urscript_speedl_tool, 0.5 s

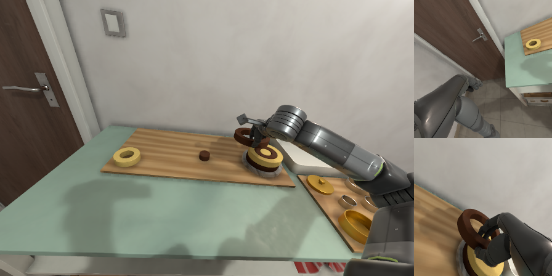R 222 284 474, 5 95 29, 16 -30 94, 19, tips 15 29 124, 24 62 125, 6 63 125, -10 42 56, -22 41 51. L -440 66 -49, 0 100 0, 52 0 -85, 96, tips 15 12 123, 21 -106 124, 4 -106 125, -13 -107 122, -28 -104 102. Base. Head -32 21. Camera 443, 6 52 85, 99 -12 0

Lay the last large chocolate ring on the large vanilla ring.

speedl(in_tool([-0.139, -0.023, 0.037, 0.00, -0.04, 0.11]), a=5) # right
rq_move(245) # right
set_thumb([0.000, 0.000, 0.000]) # right
set_index([0.000, 0.000, 0.000]) # right
set_middle([0.000, 0.000, 0.000]) # right
set_ring([0.000, 0.000, 0.000]) # right
set_little([0.000, 0.000, 0.000]) # right
speedl(in_tool([0.001, 0.001, -0.001, 0.00, 0.00, 0.00]), a=5) # left
rq_move(0) # left
set_thumb([0.000, 0.000, 0.000]) # left
set_index([0.000, 0.000, 0.000]) # left
set_middle([0.000, 0.000, 0.000]) # left
set_ring([0.000, 0.000, 0.000]) # left
set_little([0.000, 0.000, 0.000]) # left
set_base([0.000, 0.000, 0.000])
set_head([0.00, 0.00])
